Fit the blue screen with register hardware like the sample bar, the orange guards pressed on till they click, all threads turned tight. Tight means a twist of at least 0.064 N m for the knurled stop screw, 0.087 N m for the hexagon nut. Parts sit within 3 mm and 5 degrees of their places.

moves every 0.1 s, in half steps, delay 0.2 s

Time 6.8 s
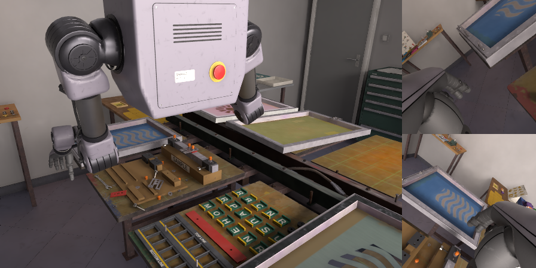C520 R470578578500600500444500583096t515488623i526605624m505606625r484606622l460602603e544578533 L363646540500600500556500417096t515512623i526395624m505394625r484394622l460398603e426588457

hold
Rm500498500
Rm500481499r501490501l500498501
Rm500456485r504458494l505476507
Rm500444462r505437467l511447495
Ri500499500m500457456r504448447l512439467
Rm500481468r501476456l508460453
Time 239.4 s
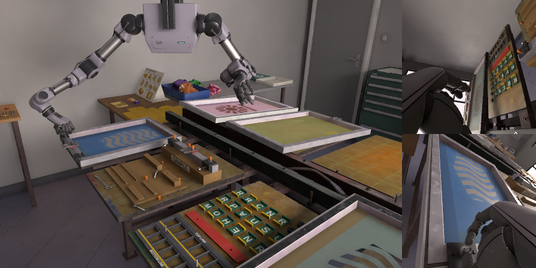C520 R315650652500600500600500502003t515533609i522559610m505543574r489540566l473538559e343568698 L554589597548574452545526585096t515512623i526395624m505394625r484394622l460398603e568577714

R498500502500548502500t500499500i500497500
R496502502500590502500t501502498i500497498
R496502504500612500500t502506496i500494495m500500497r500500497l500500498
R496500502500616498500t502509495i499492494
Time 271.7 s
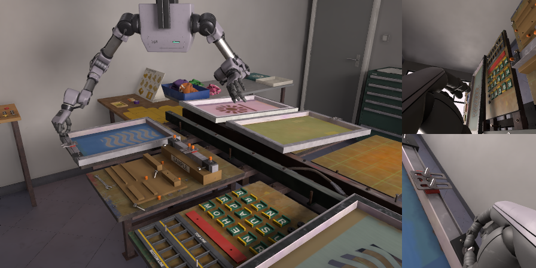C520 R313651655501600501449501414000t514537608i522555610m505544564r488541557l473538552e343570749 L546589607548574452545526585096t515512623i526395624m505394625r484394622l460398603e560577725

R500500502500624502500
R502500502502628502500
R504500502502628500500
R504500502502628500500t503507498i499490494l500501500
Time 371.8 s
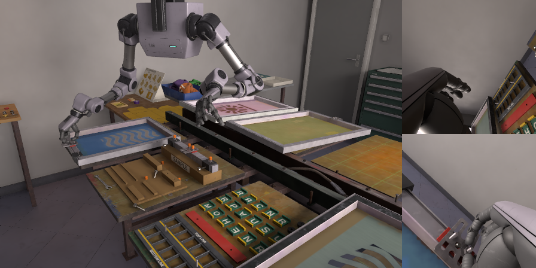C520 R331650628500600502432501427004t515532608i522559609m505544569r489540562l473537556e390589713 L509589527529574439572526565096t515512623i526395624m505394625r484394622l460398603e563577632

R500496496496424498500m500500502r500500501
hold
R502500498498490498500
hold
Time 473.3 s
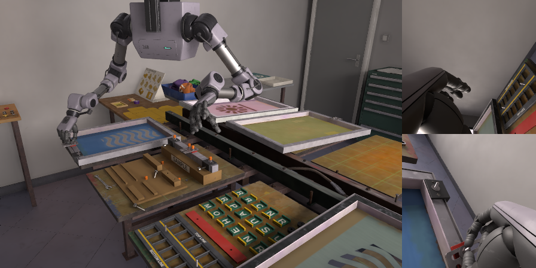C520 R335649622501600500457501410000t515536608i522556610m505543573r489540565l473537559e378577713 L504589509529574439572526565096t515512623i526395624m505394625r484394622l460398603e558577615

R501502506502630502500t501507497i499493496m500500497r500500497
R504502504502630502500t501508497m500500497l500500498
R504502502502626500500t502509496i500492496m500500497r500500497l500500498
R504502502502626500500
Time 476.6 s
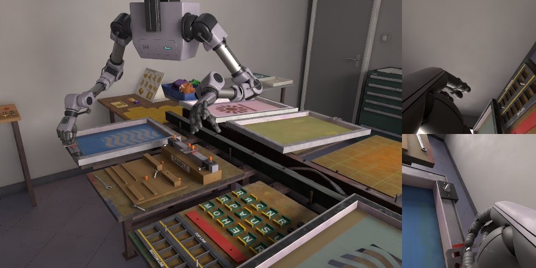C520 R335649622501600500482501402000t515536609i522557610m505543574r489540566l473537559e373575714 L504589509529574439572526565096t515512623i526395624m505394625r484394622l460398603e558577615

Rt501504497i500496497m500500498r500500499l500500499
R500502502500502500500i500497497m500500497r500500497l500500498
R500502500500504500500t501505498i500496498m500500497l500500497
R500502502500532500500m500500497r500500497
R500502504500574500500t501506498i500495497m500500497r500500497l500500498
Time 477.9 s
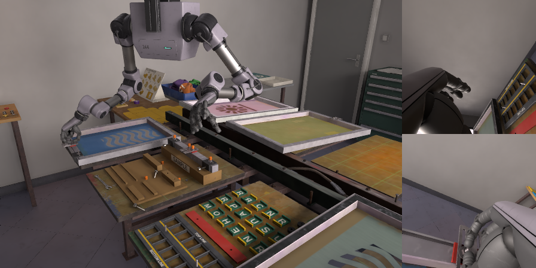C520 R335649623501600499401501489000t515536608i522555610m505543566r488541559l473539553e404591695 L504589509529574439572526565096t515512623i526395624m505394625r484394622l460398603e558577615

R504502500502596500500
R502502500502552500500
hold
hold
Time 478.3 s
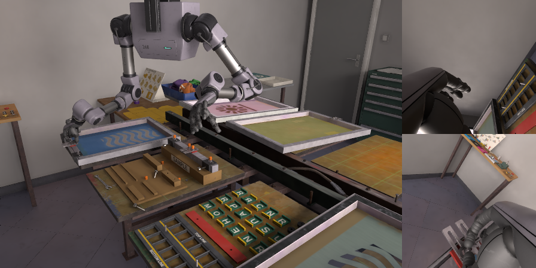C520 R336649623500600499421501561000t515536608i522555610m505544563r488542556l472540551e404596674 L504589509529574439572526565096t515512623i526395624m505394625r484394622l460398603e558577615

hold
R500502500500498500500t501504498i500496497
R498502502500488500500t500499500i500499500
R498504502500448500500i500501500
R496502502500406500500t500499500
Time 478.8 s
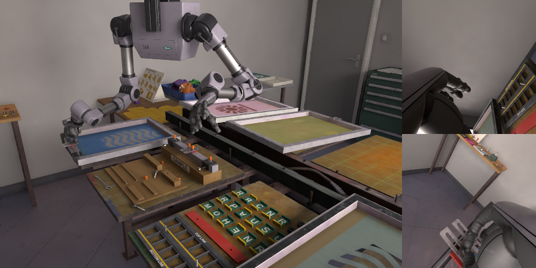C520 R336649623500600499425500566000t515536608i522555610m505544563r488542556l472540551e403596673 L504589509529574439572526565096t515512623i526395624m505394625r484394622l460398603e558577615

R496502502500384500500t500499500i500502500
R496500500500376500500t500498500i500502500
R496500498500374500500t500497500i500503500
R498498496498376500500
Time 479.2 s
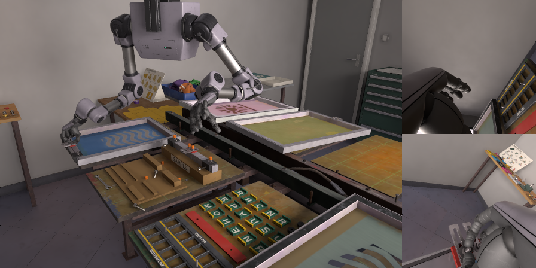C520 R335650623501600500402501518001t515534608i522556610m505544563r488542556l472540551e406594686 L504589509529574439572526565096t515512623i526395624m505394625r484394622l460398603e558577615

R498498496496376500500t500500501i500503500m500499502r500499502l500499502
R498496496496378500500t500501500i500501500m500500506r500499505l500499504
R498496496498382500500m500500506r500497506l500499504
R499496494498388500500m500500506r500498506l500499505
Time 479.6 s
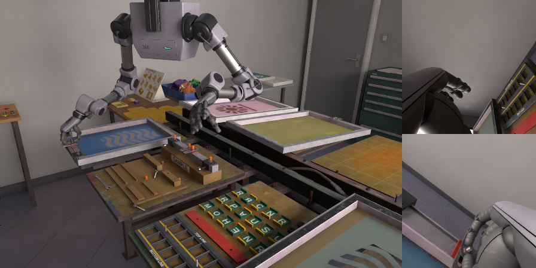C520 R335650623501600501423501436005t515532608i522559610m505544563r488542556l472540551e394585707 L504589509529574439572526565096t515512623i526395624m505394625r484394622l460398603e558577615

R500498496496424500500m500500506r500499505l500499504
R500498498496466498500r500500504l500499504
Rm500500503
hold
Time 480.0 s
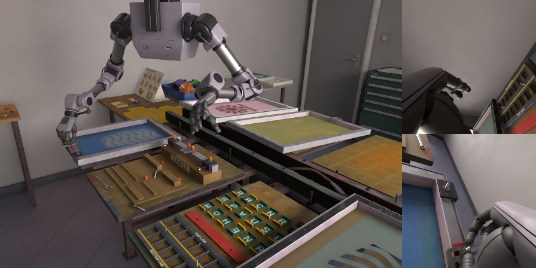C520 R334650622500600501485500401004t515533608i522560610m505544571r489540563l473538557e372575714 L504589509529574439572526565096t515512623i526395624m505394625r484394622l460398603e558577615

R500498500500500500500i500499500
R500500500t501504500i500495500
hold
Rt500504501i499495500
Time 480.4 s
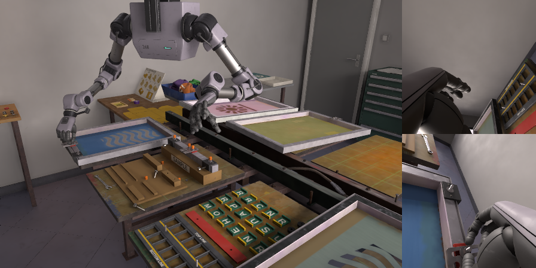C520 R334649622501600500489500401004t515533608i522560610m505544574r489540566l473538559e371574714 L504589509529574439572526565096t515512623i526395624m505394625r484394622l460398603e558577615

Rt500499500i500499499
Rt501502499i500497498
Rt501503497i500496497m500500498r500501498l500500498
R500500500500502500500t501504498m500500497r500500497
R500500500500508500500m500500497l500500497
R500502502500540500500t500504499i500495498m500500497r500500497
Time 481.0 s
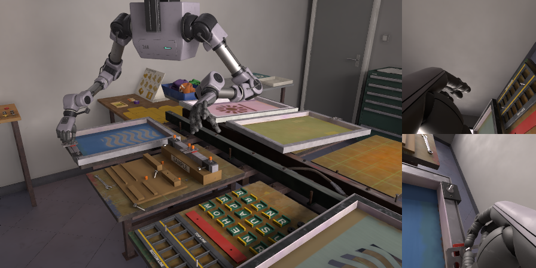C520 R334650622501600500489500401000t516536608i522555609m505544574r489540565l473538559e371574714 L504589509529574439572526565096t515512623i526395624m505394625r484394622l460398603e558577615

R500502504502578500500m500500497l500500498
R502502504502606500500t500505498i499494497m500500497r500501497l500500498
R502502504500620500500
R504502504500622502500t501507497i499493496m500500497r500501498l500501498
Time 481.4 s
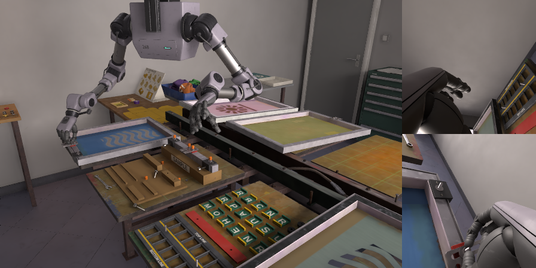C520 R334649622501600500463501407000t516536608i522555610m505544569r489540561l473538556e379577713 L504589509529574439572526565096t515512623i526395624m505394625r484394622l460398603e558577615

R504502504500622502500
R504502502502624502500t501508497i499492496m500500497r500501498l500501498
R504502502502626500500
R504502500502620500500
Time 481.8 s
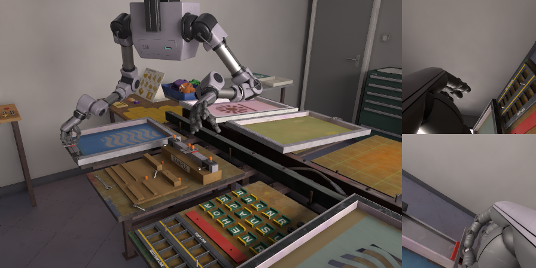C520 R334649623501600499406501466000t515536608i522555610m505544566r488541559l473539554e400589701 L504589509529574439572526565096t515512623i526395624m505394625r484394622l460398603e558577615

R506504501502624500500t502508496m500501498r500501498l500501498
R504502498502592500500
R504502498502548500500
hold
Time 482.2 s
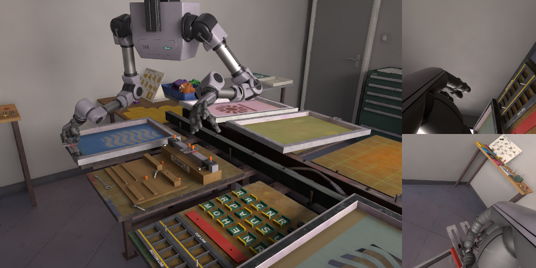C520 R335649623500600499413501550000t515536608i522555610m505544564r488542557l472539552e405595678 L504589509529574439572526565096t515512623i526395624m505394625r484394622l460398603e558577615

hold
R500502500
R500502500500498500500t501504498i500496498
R498502502500488500500t500499500i500500501
R496502502500448500500i500501500
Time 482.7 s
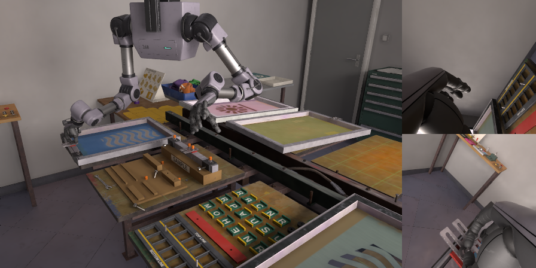C520 R336649623500600499425500567000t515536608i522555610m505545563r488543556l472540551e403596673 L504589509529574439572526565096t515512623i526395624m505394625r484394622l460398603e558577615

R496502502500406500500t500499500
R496502502500384500500t500499500i500502500
R496500500500380500500t500498500i500502500
R496498498498378500500t500497500i500503500
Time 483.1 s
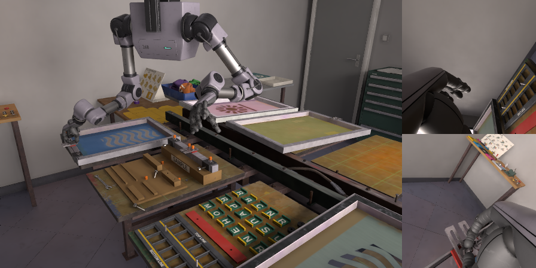C520 R335650623500600499408500539001t515534608i522556610m505545563r488543556l472540551e405595681 L504589509529574439572526565096t515512623i526395624m505394625r484394622l460398603e558577615

R498498498498378500500t500498500m500500501
R498498498498378500500t500500501i500502500m500499505r500498504l500499504
R499498494498378500500m500500506r500497506
R499496494496382500500m500500506r500497507l500499504
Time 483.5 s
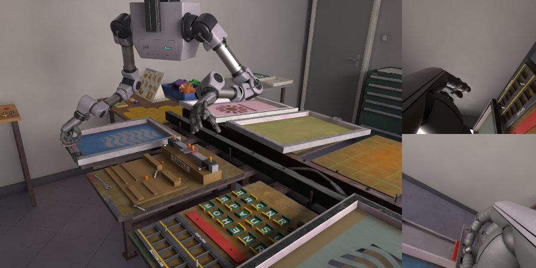C520 R335650623501600501410501457005t515532608i522559610m505545563r488543556l472540551e399588702 L504589509529574439572526565096t515512623i526395624m505394625r484394622l460398603e558577615

R498496496496390500500m500499505r500499505l500499504
R498496498498426500500m500499505r500500504l500499504
R500496496498466500500
Rl500499502
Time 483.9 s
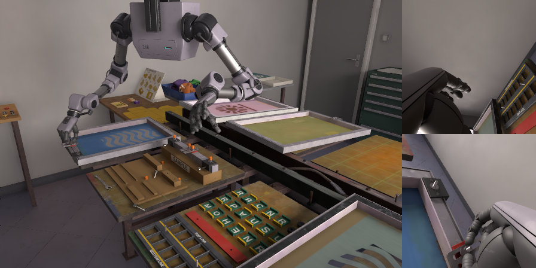C520 R334650622500600501470501405004t515533609i522560610m505544570r489540563l473539556e377577714 L504589509529574439572526565096t515512623i526395624m505394625r484394622l460398603e558577615

Rm500500501r500500501
Rt501501500i500498500m500500501l500500501
R500500500500498500500t501505500i500495500
R502502500500496500500i499495500
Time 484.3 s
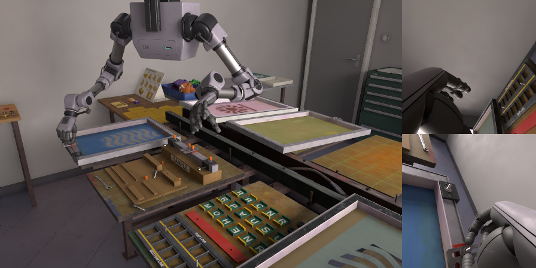C520 R334649622500600500484500401004t515533609i522560610m505543573r489540566l473537559e372574714 L504589509529574439572526565096t515512623i526395624m505394625r484394622l460398603e558577615

R500500500500498500500t500505500i500494500
R500500500500506498500t500500499i500498499
R500502502500540498500t501503497i500496497m500500499r500500499l500500499
R500504502500578500500m500500497r500500497l500500497
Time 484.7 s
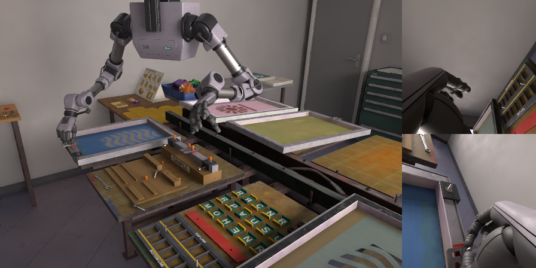C520 R334649622500600500486500401000t516536609i522556611m505543574r489540566l473538560e372574714 L504589509529574439572526565096t515512623i526395624m505394625r484394622l460398603e558577615

R504504504500604500500t501505498i500495497
R504502504500618500500t501506498i500494497m500500497r500500497
R504502504502620502500m500500497r500500497l500500498
R504502502502622502500t501507497i500493496m500500497l500500498
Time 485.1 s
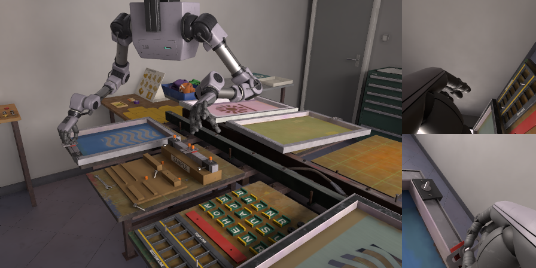C520 R334649622501600500443501418000t516536608i522555610m505543572r489540564l473538557e385581712 L504589509529574439572526565096t515512623i526395624m505394625r484394622l460398603e558577615

R504502502502624502500i500492496m500500497r500500497l500500498
R504502502500624500500t501508497m500500497r500501497l500500498
R506502501502622500500t501509496i499491495m500500497l500501498
R506502501502620500500
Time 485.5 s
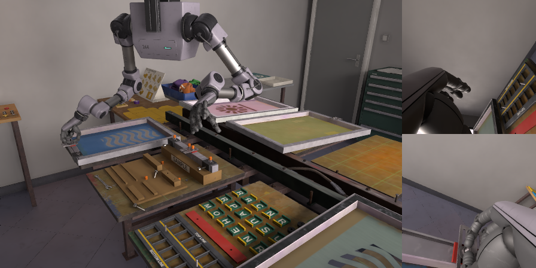C520 R335649623501600499401501489000t516536608i522555610m505543568r489540560l473538555e404591695 L504589509529574439572526565096t515512623i526395624m505394625r484394622l460398603e558577615

R504502500502592500500m500500497r500501498l500501498
R502502500502544500500
R502502500502514500500
Rm500501499r500501499l500501499
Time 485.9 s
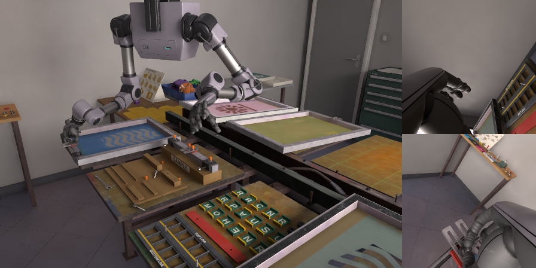C520 R335649623500600499421501562000t515536608i522555610m505543565r488541558l473539553e404596674 L504589509529574439572526565096t515512623i526395624m505394625r484394622l460398603e558577615

hold
R500502500500498500500t501504499i500496498
R500502502500496500500t500499500i500499500m500499501r500499501l500499501
R498502502500466500500i500501500
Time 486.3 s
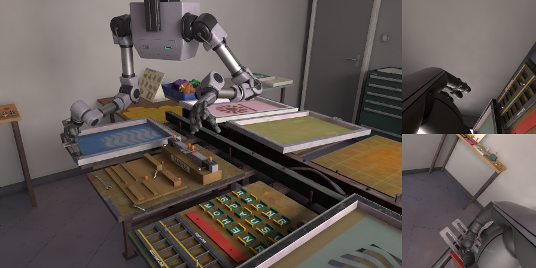C520 R336649623500600499425500567000t515536608i522555610m505544563r488542556l472540551e403596673 L504589509529574439572526565096t515512623i526395624m505394625r484394622l460398603e558577615

R496504502500420500500t500499500
R496502502500386500500t500499500i500502500
R496500502500378500500t500498500i500503500
R496498498498378500500t500497500i500503500
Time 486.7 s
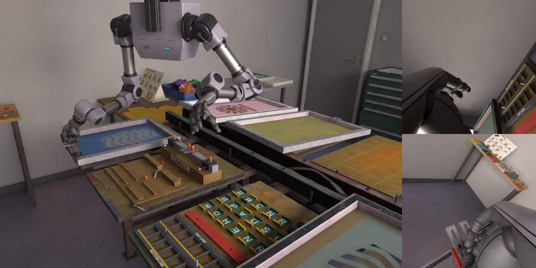C520 R335650623500600500406500535000t515534608i522556610m505543564r488541557l473539552e405595679 L504589509529574439572526565096t515512623i526395624m505394625r484394622l460398603e558577615

R496498496498378500500
R498498496498374500500t500499500i500502500m500500504r500499504l500499503
R498498496498374500500t500501500m500500506r500499505l500499505
R499498494496378500500m500501507r500499506
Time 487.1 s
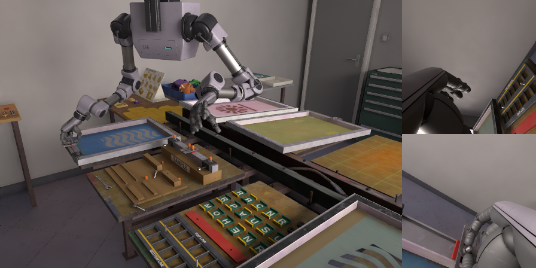C520 R334650623501600501412501452004t515532608i522559610m505543564r488541557l473539552e400589701 L504589509529574439572526565096t515512623i526395624m505394625r484394622l460398603e558577614

R499496494496386500500m500500506r500500505l500500504
R501496494496406500500m500500504r500500504
R500496496498448498500m500500503l500500502
R502498498498482498500
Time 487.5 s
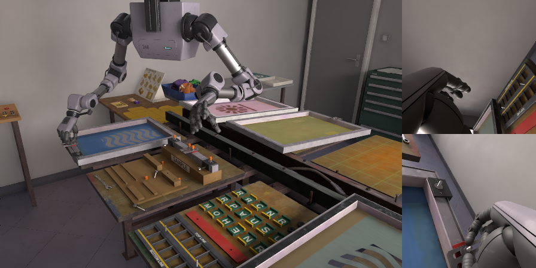C520 R334650622500600501476501403004t515533608i522560610m505543572r489540564l473538558e378577713 L504589509529574439572526565096t515512623i526395624m505394625r484394622l460398603e558577615

hold
hold
Rt501502500i500497500
Rt500505500i499495500
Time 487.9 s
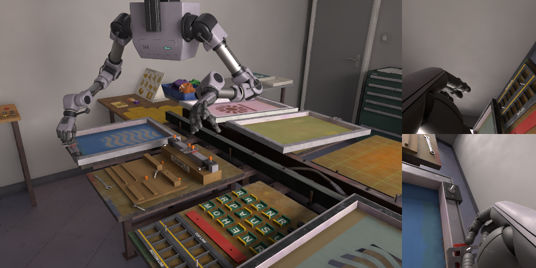C520 R335650622500600500490500400004t515533608i522560610m505544574r489540566l473538559e370573714 L504589509529574439572526565096t515512623i526395624m505394625r484394622l460398603e558577615

R500500500500504500500i499495500
R500500500500514500500t500504500i500494499
R500502502502548500500t500499500i500499499
R500504504502586500500t501502498i500497497m500500499
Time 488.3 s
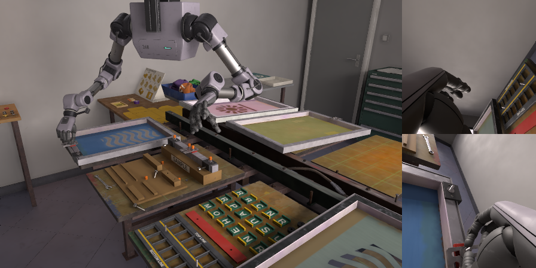C520 R334649622500600500488500401000t515536609i522556610m505544574r489540566l473538559e370573714 L504589509529574439572526565096t515512623i526395624m505394625r484394622l460398603e558577615

R504504504500610500500t501503497i500496497m500500497r500500497l500500498
R504502504500620500500t501505497i500494497
R504502504500626500500m500500497r500500497l500500497
R504502504502624502500t501506498i499493497m500500497r500500497
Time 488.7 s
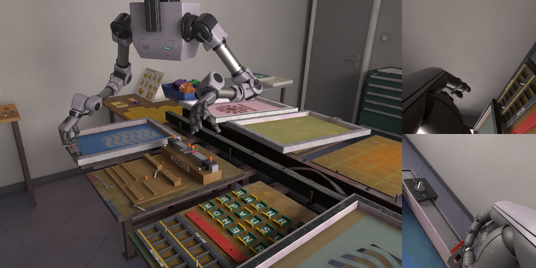C520 R334650623501600500434501425000t515536608i522556609m505544572r489540564l473538558e386581711 L504589509529574439572526565096t515512623i526395624m505394625r484394622l460398603e558577615

R504502502502626502500t501507497i499492496m500500497l500500498
R504502502502626502500t501508497m500500497r500500497l500500498
R506502501502624500500i499492495m500500497r500501497l500500498
R506502501502620500500
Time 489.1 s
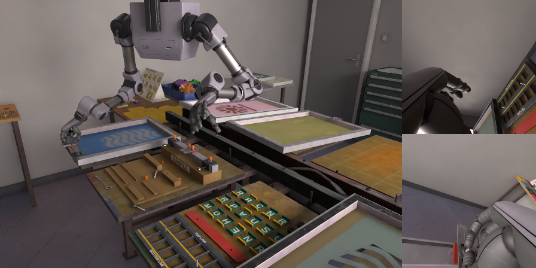C520 R335650623501600499400501503000t515536608i522555610m505544569r489540561l473538556e404592694 L504589509529574439572526565096t515512623i526395624m505394625r484394622l460398603e558577615

R504502500502586500500m500500497r500501498l500501498
R502500500502540500500
Rt502508496i499492496m500500497r500501498l500501498
hold
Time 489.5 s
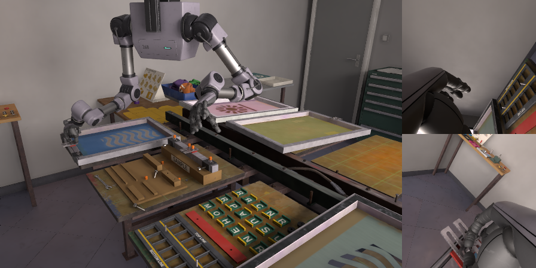C520 R336650623500600499425501566000t515536608i522555609m505544565r488541558l473538553e404596674 L504589509529574439572526565096t515512623i526395624m505394625r484394622l460398603e558577615

Rt502507497i500493497m500501499l500501499
R500502500500498500500t501503499i500497499
R500502500500492500500t499500500i500501500m500500501r500499501l500500501
R498502500500462500500t500499500
